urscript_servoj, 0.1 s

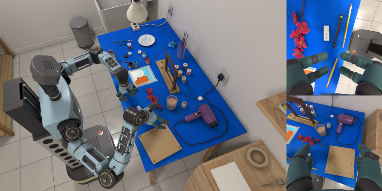R joints 67 65 -29 112 79 -94 112, 519 -300 267, 62 18 -77, 26 -96 -1, 112, tips 19 -66 131, 19 66 131, -19 66 131, -19 -66 131. L joints 88 17 -75 97 86 -97 88, 440 -22 114, 7 -11 -99, -99 -15 -6, 23, tips 19 20 109, 19 -20 109, -19 -20 109, -19 20 109. Torso joints 524. Base. Camera 304 -738 1185, 18 53 -83, 93 -38 -5
servoj([1.1731, 1.1307, -0.4984, 1.9606, 1.3730, -1.6471, 1.9581]) # right
rq_move(0) # right
set_thumb([0.019, -0.066, 0.131]) # right
set_index([0.019, 0.066, 0.131]) # right
set_middle([-0.019, 0.066, 0.131]) # right
set_ring([-0.019, -0.066, 0.131]) # right
servoj([1.5335, 0.2889, -1.3154, 1.6867, 1.5070, -1.6952, 1.5299]) # left
rq_move(201) # left
set_thumb([0.019, 0.020, 0.109]) # left
set_index([0.019, -0.020, 0.109]) # left
set_middle([-0.019, -0.020, 0.109]) # left
set_ring([-0.019, 0.020, 0.109]) # left
set_torso([0.524])
set_base([0.000, 0.000, 0.0000])

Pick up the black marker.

servoj([1.1759, 1.1287, -0.5006, 1.9595, 1.3694, -1.6499, 1.9568]) # right
servoj([1.5206, 0.1055, -1.3777, 1.4881, 1.4783, -1.6863, 1.4021]) # left
set_index([0.019, -0.021, 0.109]) # left
set_middle([-0.019, -0.021, 0.109]) # left
set_ring([-0.019, 0.021, 0.109]) # left
